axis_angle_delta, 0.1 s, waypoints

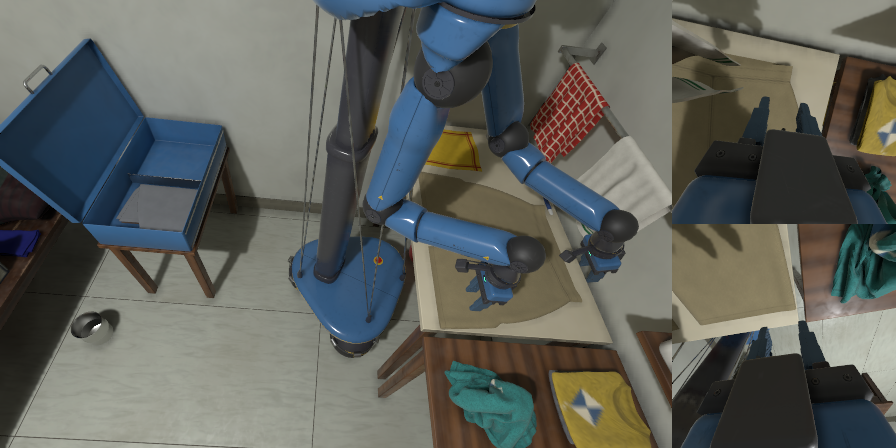R 351 -260 452, 0 0 -100, 39 -92 0, 40. L 636 -24 454, 37 16 -92, 38 -92 0, 40. Base. Camera 101 -748 1215, -17 56 -81, 90 42 10

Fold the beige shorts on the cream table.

right position: 0.0 0.0 -3.8; rotation: -0.25 -0.97 0.07 0.1
left position: -0.1 0.0 -3.8
base: 0.0 0.0 0.0
